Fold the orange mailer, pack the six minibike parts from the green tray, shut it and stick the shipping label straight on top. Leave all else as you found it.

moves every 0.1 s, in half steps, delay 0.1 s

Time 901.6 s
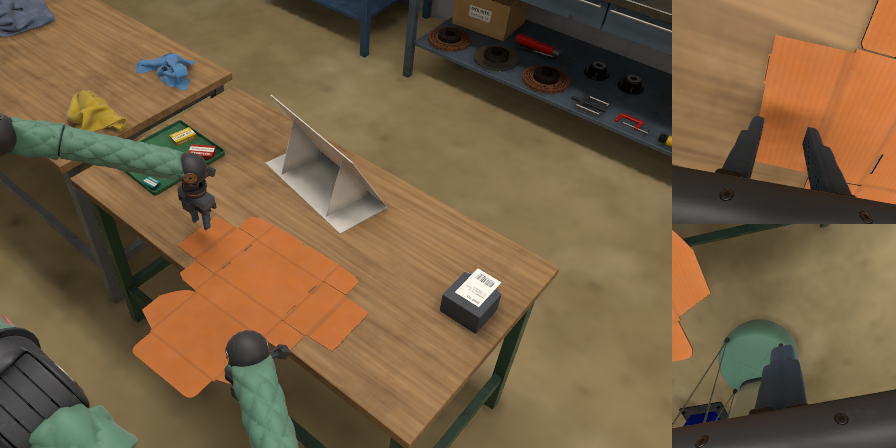C545 R454832442497600502578503437000e487786320 L401852606500600499578500438040e283753586

R454502526509506517500e499518518
R446502529512508519500e498518520
R438500533512510522500e500520521
R431498534514512526500e498520520
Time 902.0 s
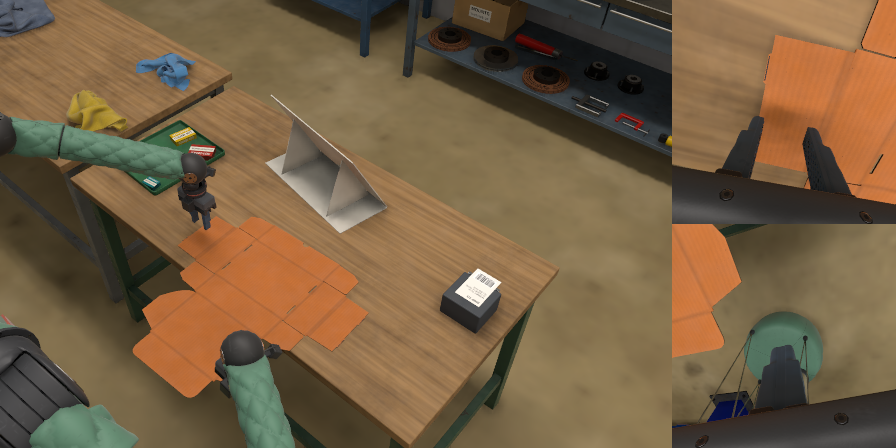C545 R444833449484598510573519434000e487788322 L401852606500600499578500438040e283752586

R424492539513514531500e498522523
R417488543514516535500e498522526
R411482544514516538500e497524527
R404478545513518542500e498524528
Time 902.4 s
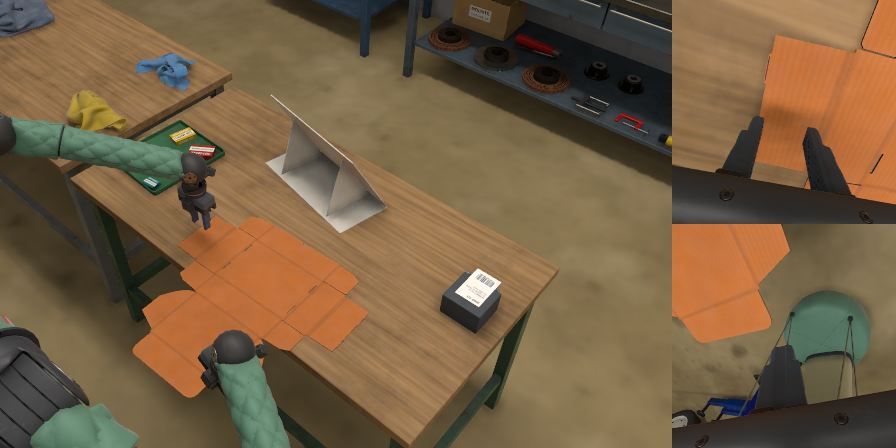C545 R427832457464591522558540429000e487791325 L401852606500600499578500438040e283752586

R404468545511520545500e500522533
R400460547508524551500e499524531
R402454546505524554500e497524533
R402446546504524558500e497524536
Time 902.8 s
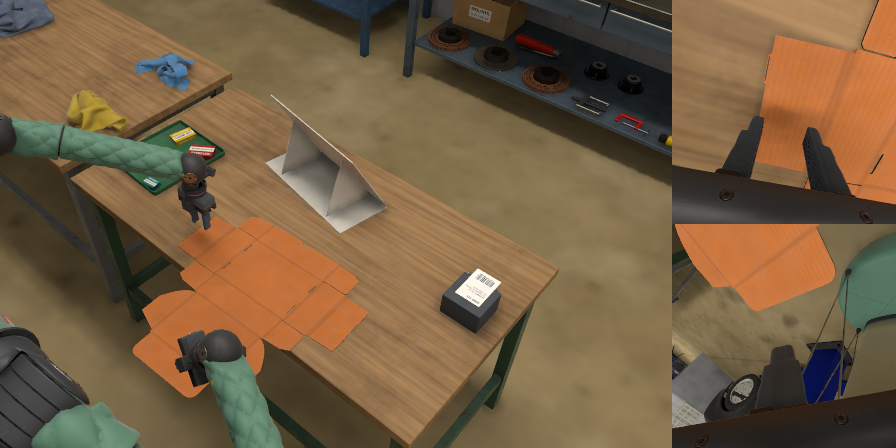C545 R408825467441573535530560426000e486795331 L401852606500600499578500438040e283752586

R403438544500526562500e499526537
R410432542496528564500e498524538
R417426543492528566500e498524541
R427424542489526568500e498522541
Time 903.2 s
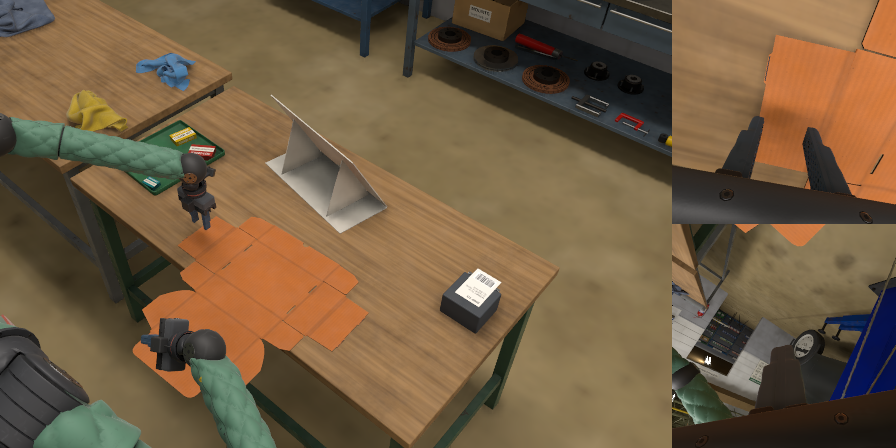C545 R388813477423543547488562423000e486800337 L401852606500600499578500438040e283753586

R435424541485526570500e498524544
R445424542479526573500e498524547
R457426542475526575500e498522547
R465432541474526576500e495522547
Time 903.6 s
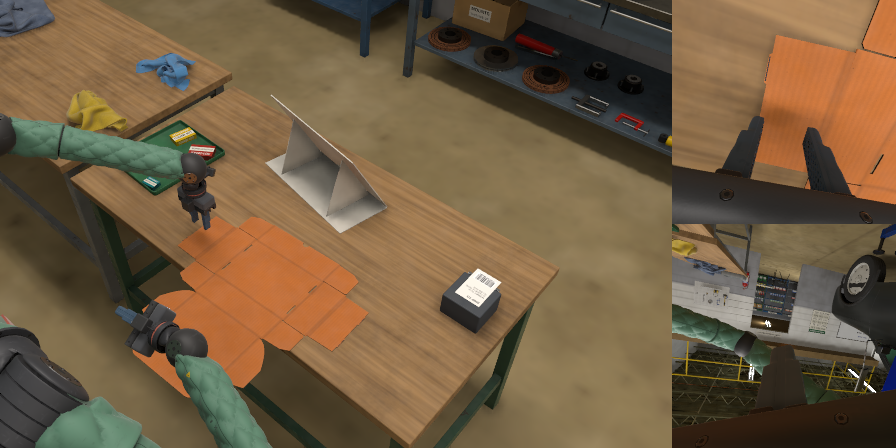C545 R376797486420510559447535423000e486804346 L401852606500600499578500438040e283753586

R475442539471524574500e494522546
R484452542468522574500e491524549
R491462543464522572500e489526547
R498476541462522571500e487526547
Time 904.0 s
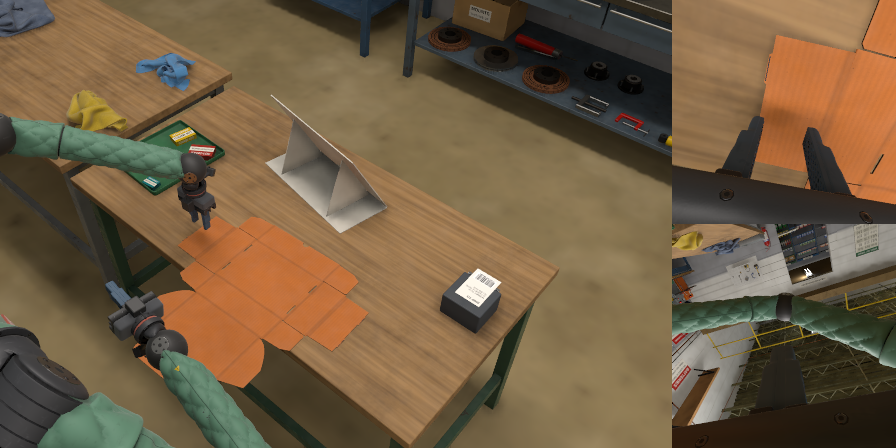C545 R372787495433485573429484431000e486807356 L401852606500600499578500438040e283752586

R502488537462522571500e489522547
R503500532461522567500e491520549
R504512531458522564500e495514553 L499496499
R505524527456522563500e498508555
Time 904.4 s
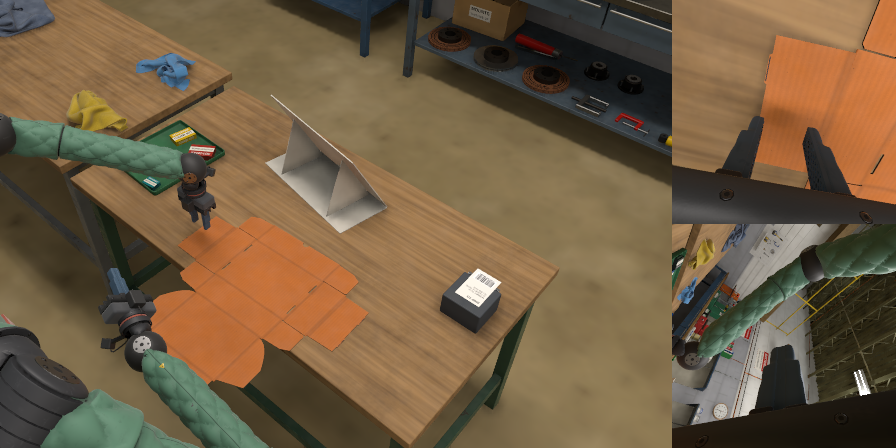C545 R373786503455480587441434454000e485811365 L401852606500600499578500438040e283752586

R507536522458524561500e501504555
R506548514457524556500e501500555
R505556507457524550500e502498554
R501562499458524546500e502498554
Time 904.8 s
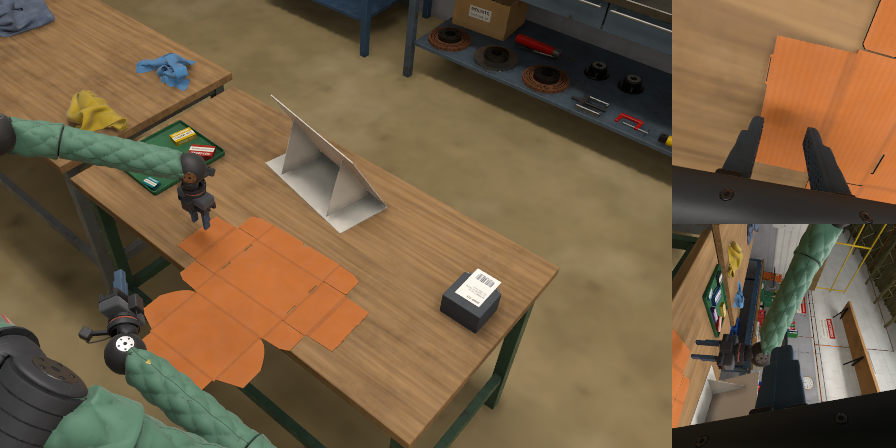C545 R374795508477494597472405488000e484813376 L400853606500600499578500438040e283752586

R502562491459526542500e502494554
R501564484459526539500e504492555
R500564479462526533500e505490554
R500564473462526527500e504490552
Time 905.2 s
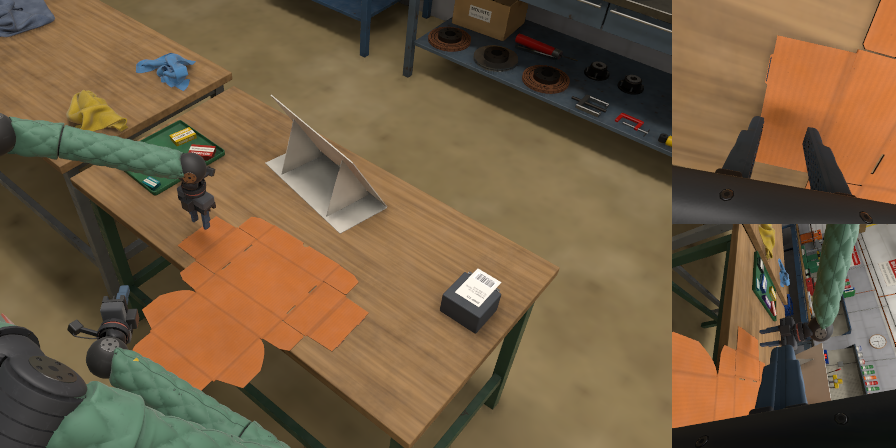C545 R374808506494519598503402519000e484813386 L400852606500600499578500438040e283752586

R503560467463526523500e504488549
R502558462466526520500e505488548
R505554459470524516500e505486545
R505546459471524511500e503490541
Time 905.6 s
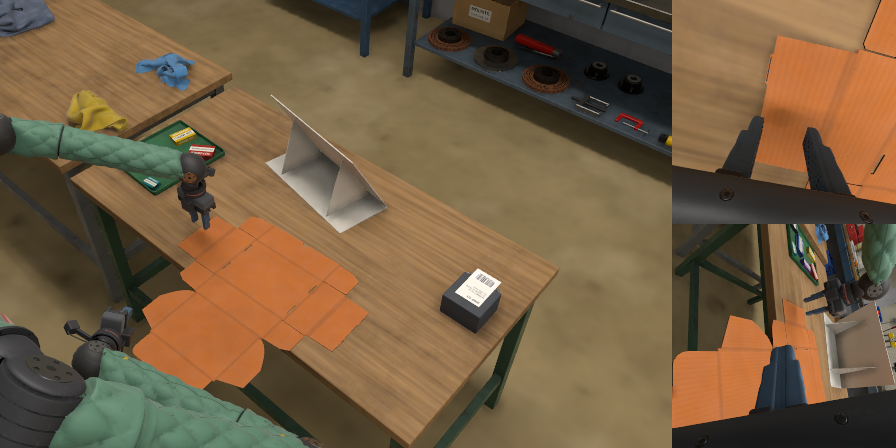C545 R375820500505540591522410538000e483812396 L400853606500600499578500438040e283752586

R507542457473522508500e502488540
R507536457475520507500e503486535
R508532459478520504500e504486534
R508526459480518501500e503488530
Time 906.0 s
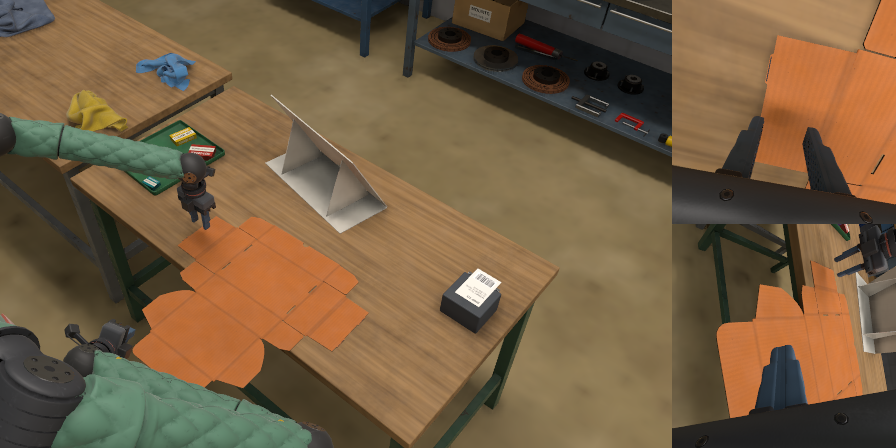C545 R376831491517559579537422551000e484810403 L400852606500600499578500438040e283752586

R510522463483516501500e504488525
R508516467486514501500e504490522
R507514471487512499500e502490518
R507510474490510499500e503490514
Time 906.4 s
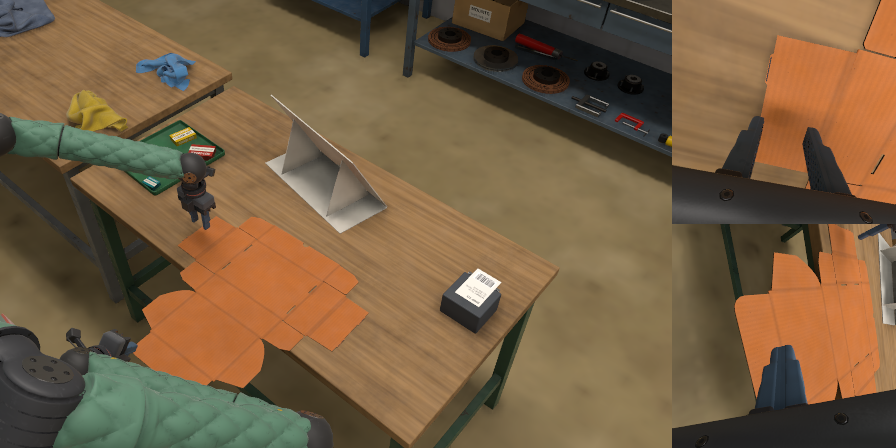C545 R378835484524567570543428554000e483809409 L400853606500600499578500438040e283752586

R506506478493508499500e503490511
R505504483494506497500e503492508
R504502490e504492504
hold
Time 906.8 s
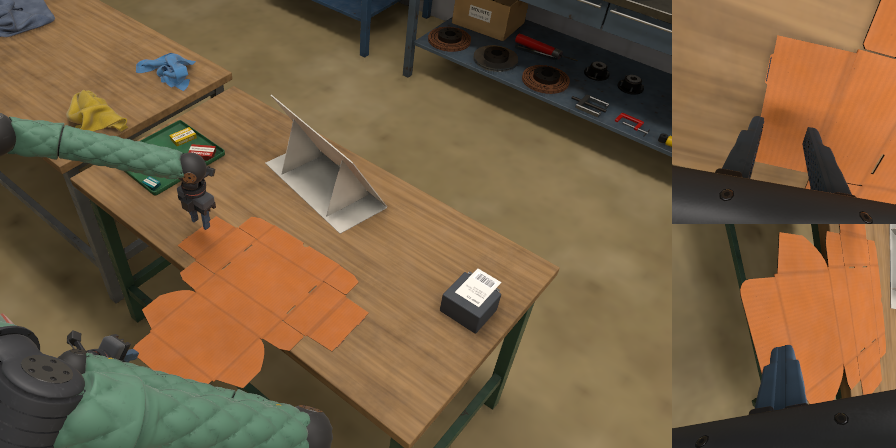C545 R379837480529571564545431556000e483808411 L400852606500600499578500438040e283752586

hold
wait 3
R500498494
hold
hold
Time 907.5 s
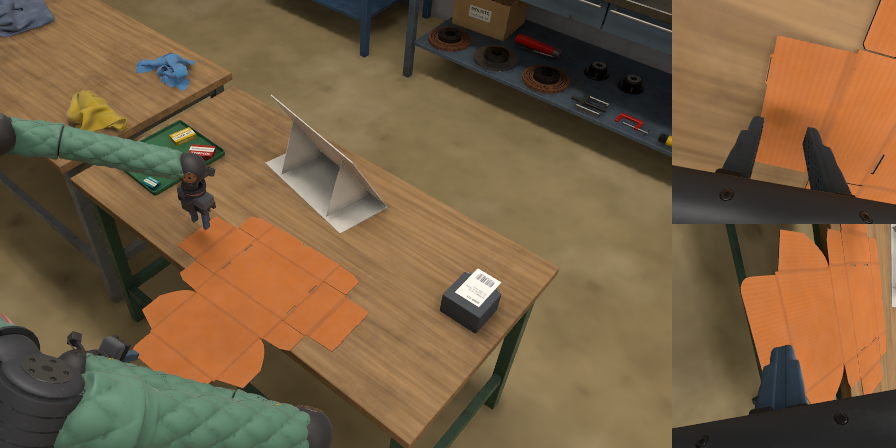C545 R379837480529571564545431556000e483808412 L400853606500600499578500438040e283752586

hold
R504532501 L501520496503502500500
R506566505e505502480 L503542494
R509592508501502499500e503506476 L504550493
R509598508e499508477 L503536497
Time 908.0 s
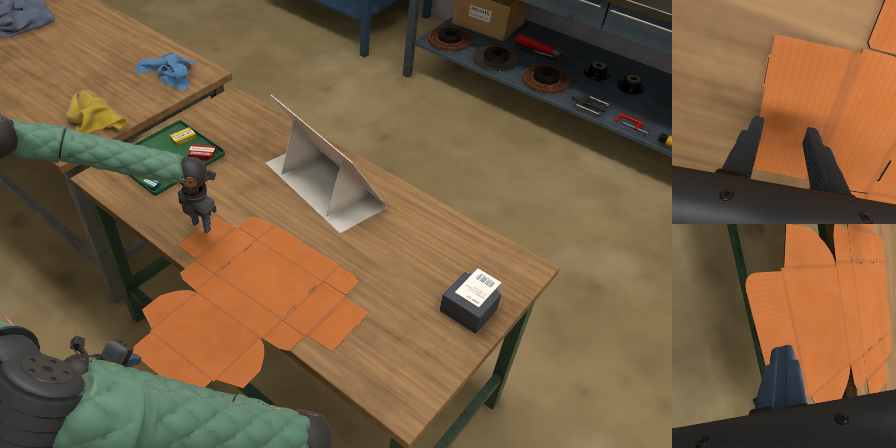C545 R380842480529571564545431556000e483809409 L401856606500600500578500437040e284755586

R509608508e496512478 L500528497
R509606508503500500500e495514482 L498518496
R515590516e497506489 L500510497
R521566525e501496499 L500514497
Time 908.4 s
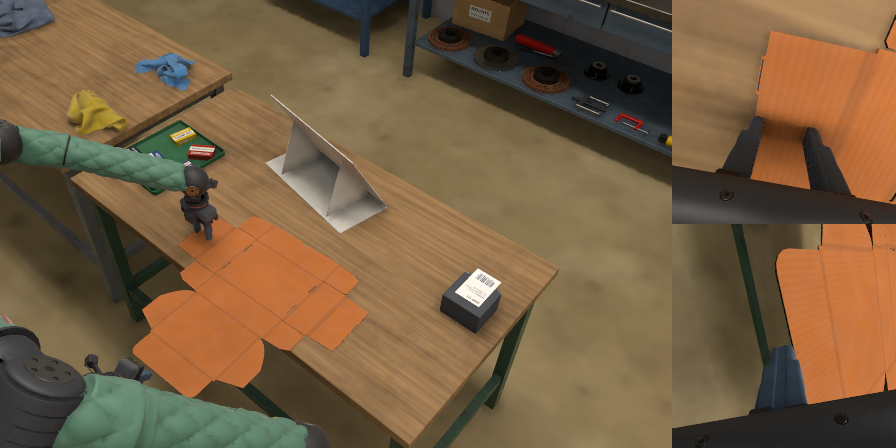C545 R382867483531570565545429555000e481812405 L401864605500600500578500437039e286758585

R533538538e512484508 L500516497
R539508546e519476512
R531470537497500503500e523470513
R516436518496500504500e523468513
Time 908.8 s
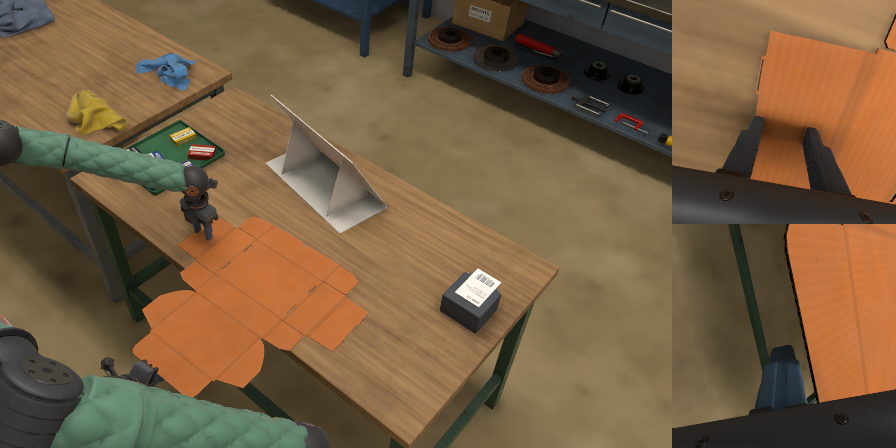C545 R387876489531569565545429554000e483810405 L401864605500600500578500437039e287758585

R504410504494500503500e525466514
R504394504493500505500e526462519
R506386505492500506500e529456521
R510388512490500508500e529450524
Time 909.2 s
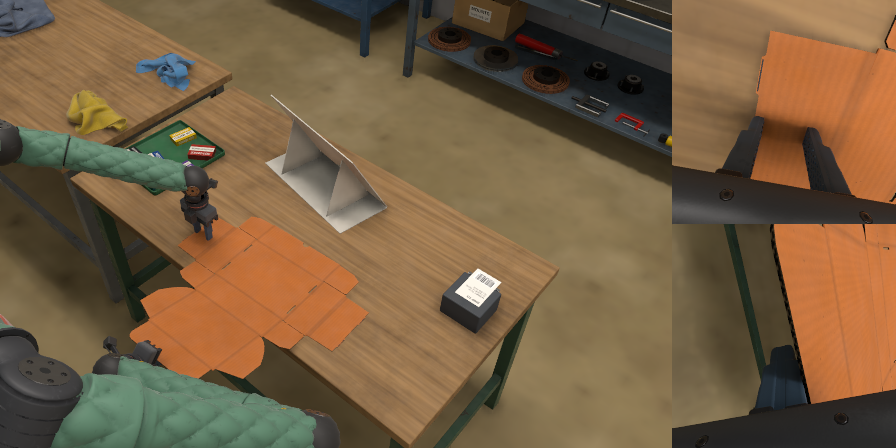C545 R390859493529573562547433557000e488803408 L401864605500600500578500437039e287758585

R517392520489500509500e531446525
R522394526489500509500e531442525
R528396531489500509500e531438525
R533398538488500510500e531432525
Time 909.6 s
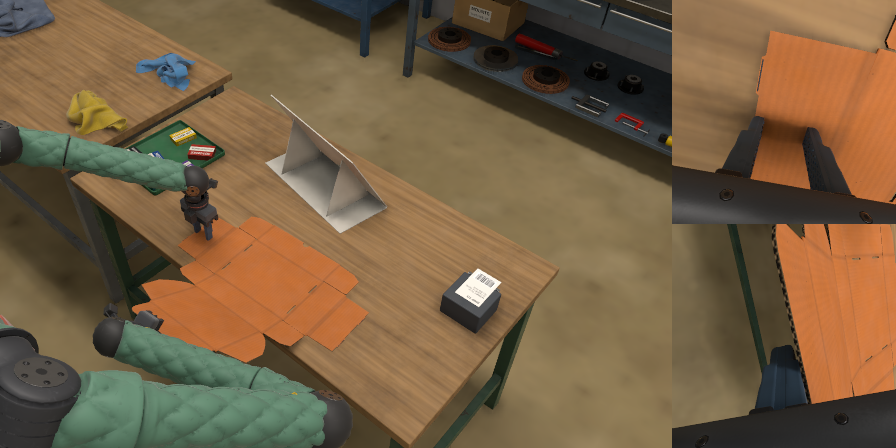C545 R393837497524579557551440562000e494793413 L401864605500600500578500437039e287758585

R537406545488500510500e529432521
R542410549489500509500e525432520
R546416556489502509500e526434516
R551420560490500508500e523436516
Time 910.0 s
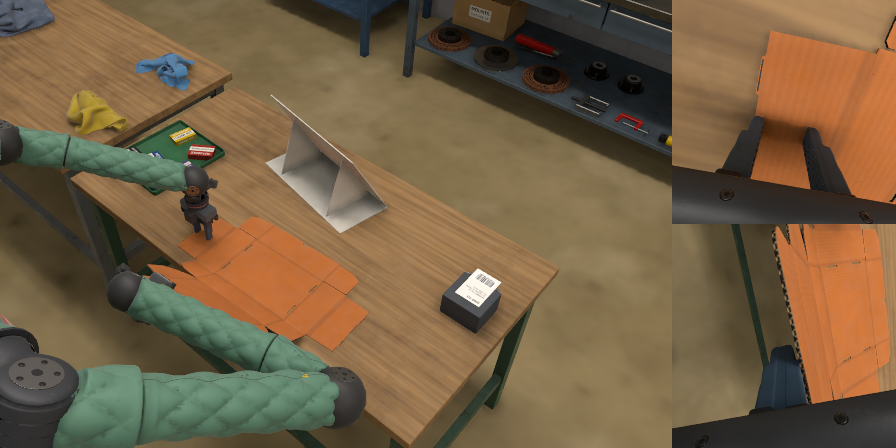C545 R401818506518585550555449567000e500779418 L401864605500600500578500437039e287758585

R554426565492500506500e522438515
R557434568495500506500
R561442572496500504500
R564448578
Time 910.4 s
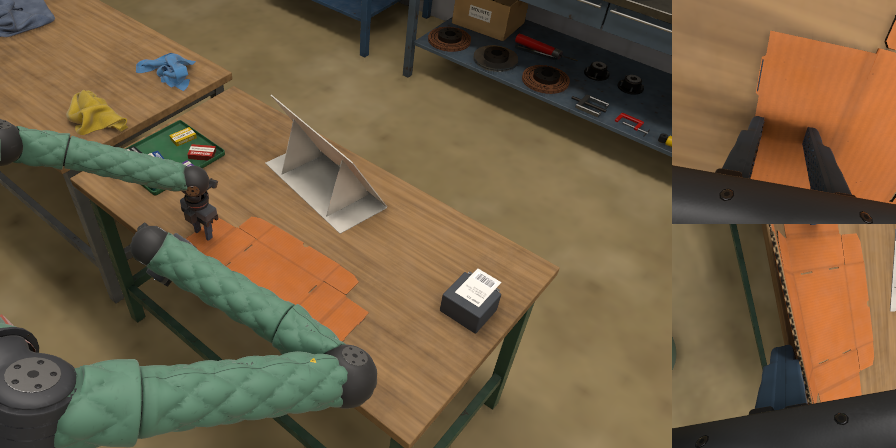C545 R411804518514588544557456569000e504767421 L401864605500600500578500437039e287758585

R566458579
R567466580
R569474582
R570484583e497478524
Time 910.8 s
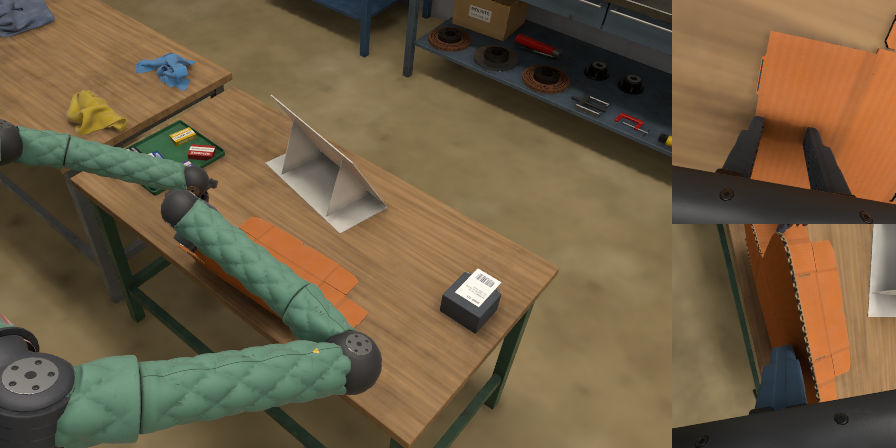C545 R426794537513589543558458570000e506759424 L401864605500600500578500437039e286758585

R570494583
R572500584
R572512584
R570520583
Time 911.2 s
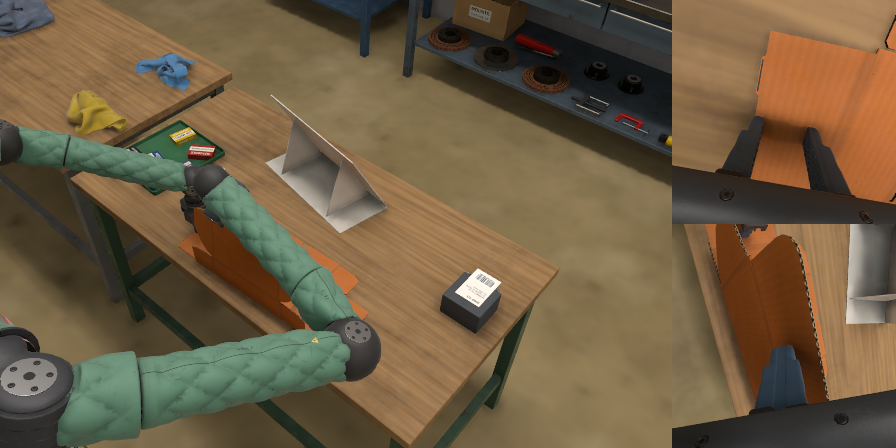C545 R441793555513590543557458570000e505756429 L401864605500600500578500437039e286758585

R567530580
R567538580e479510538
R563548576
R558552570
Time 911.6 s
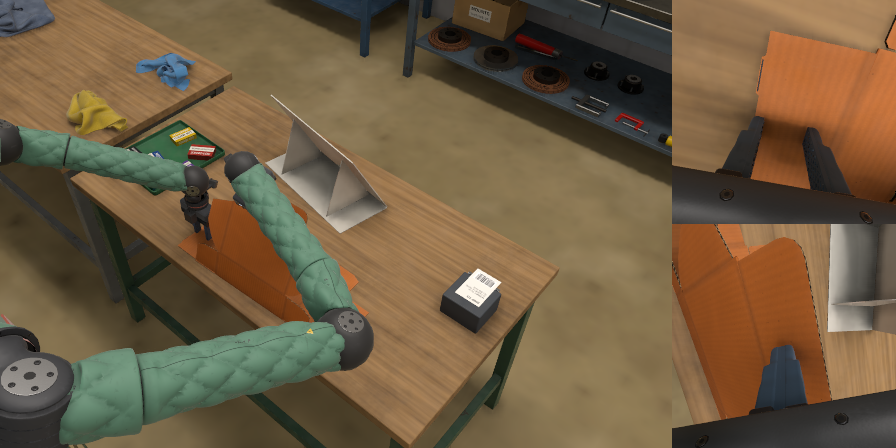C545 R455799573512589543558458570000e502757435 L401864605500600500578500437039e286758585

R551554560
R543550550
R533542538
R525536529
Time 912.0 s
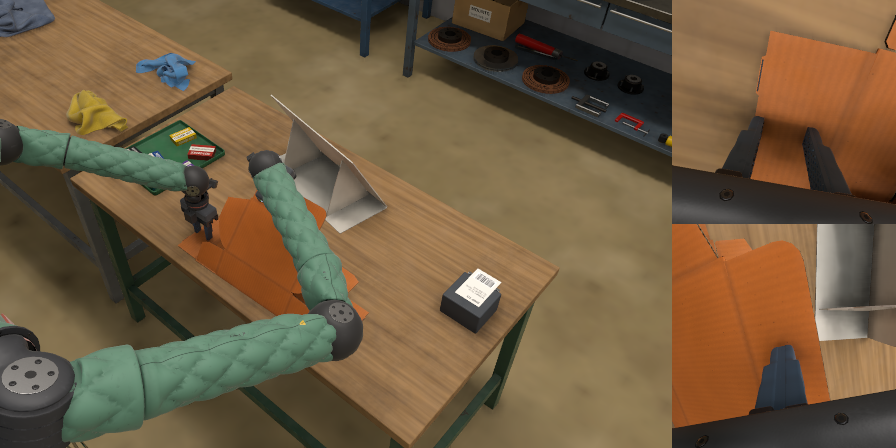C545 R466809586513589543557458570000e497761442 L401864605500600500578500437039e286758585

R519532523
R518530519
R512518511
hold
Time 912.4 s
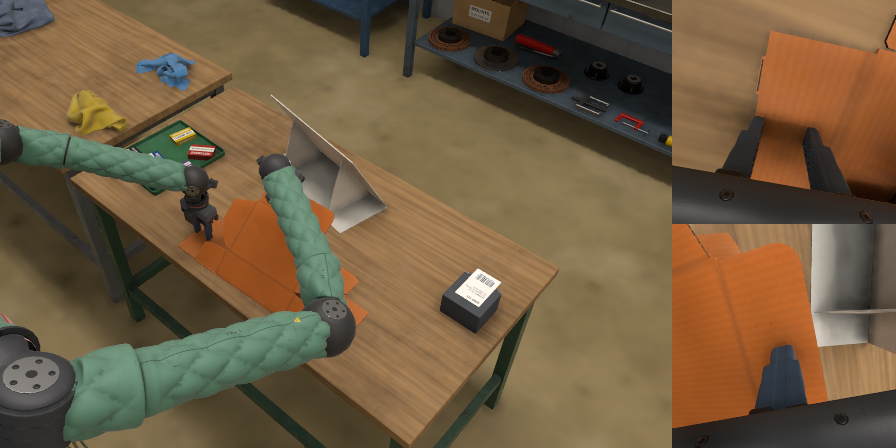C545 R471818593513589543557458570000e494764446 L401864605500600500578500437039e286758585

hold
hold
hold
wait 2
R486476482e503490503
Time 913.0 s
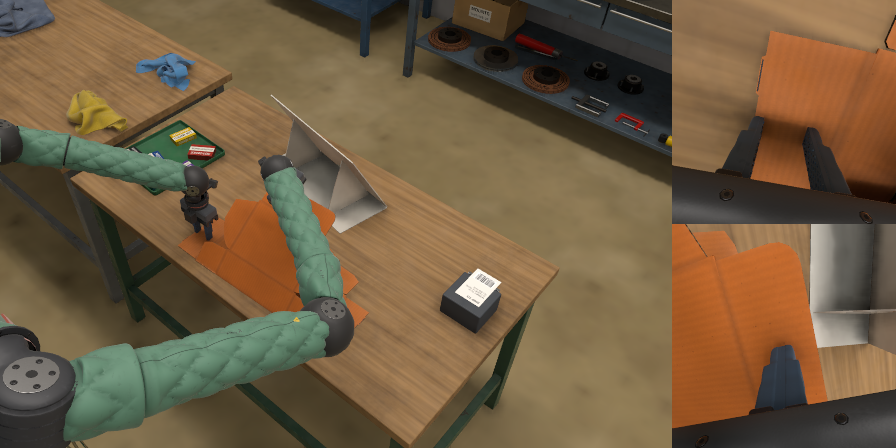C545 R472818594513589543557458570000e493764446 L401864605500600500578500437039e286758585

R471454463
R461436448
R456430438
R447428433
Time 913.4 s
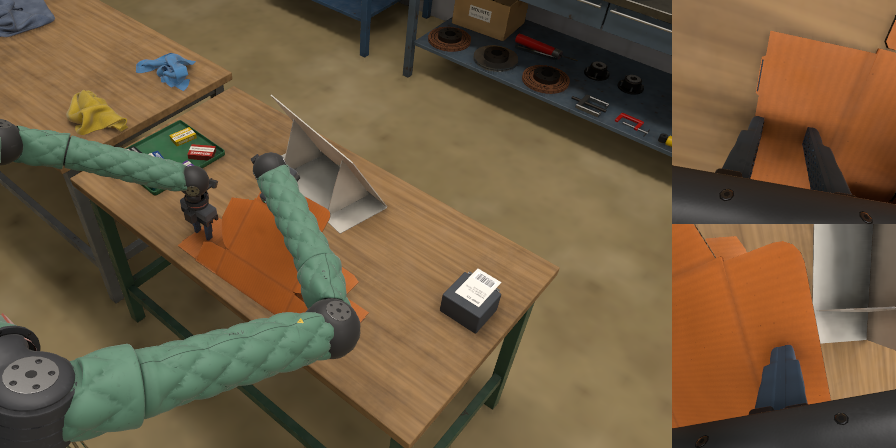C545 R467811588513589543557457570000e497761442 L401864605500600500578500437039e286758585

R446438429
R441446425e517484475
R440454421e516482477
R434462418
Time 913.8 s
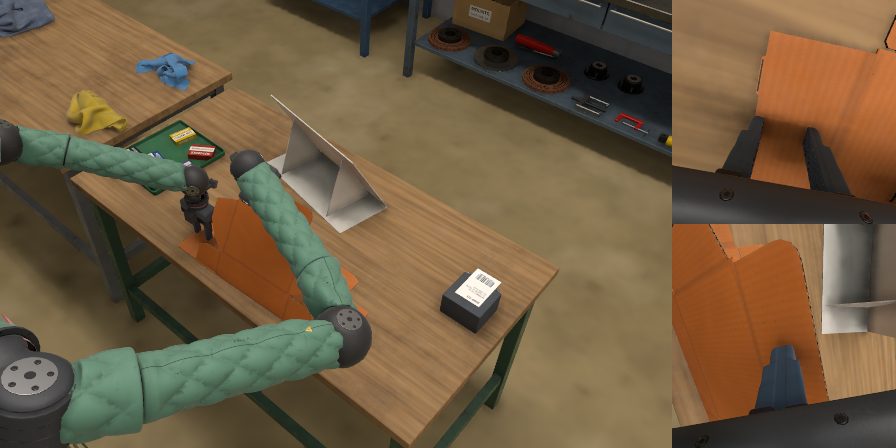C545 R455798573513589544557457570000e502757435 L401864605500600500578500437039e286758585

R434470418
R434476415
R434480415
R432478414
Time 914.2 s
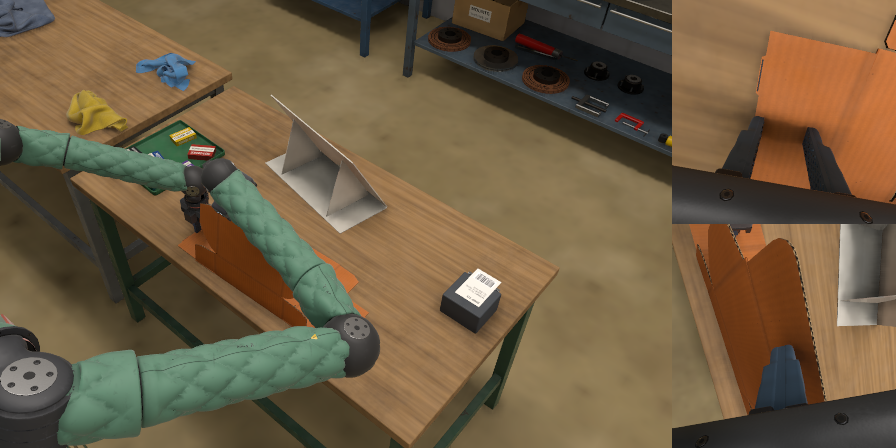C545 R442791556513589544557457570000e505755429 L401864605500600500578500437039e286758585

R437472421
R462460449e504484498
R492456482496500502510
R523490516490500505509
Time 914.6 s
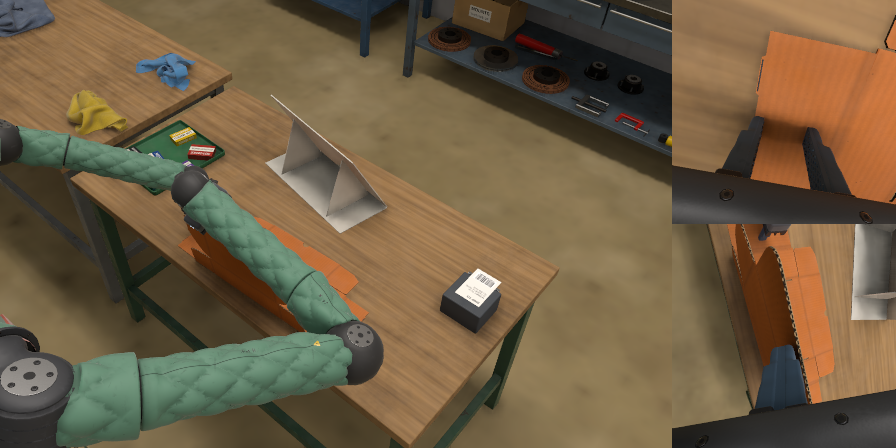C545 R430787542513589544557457570000e506754426 L401864605500600500578500437039e286758585

R546538536485500505515
R559574545482502505500
R563588549483502506514 L500512497
R560576547486502506500 L501486496
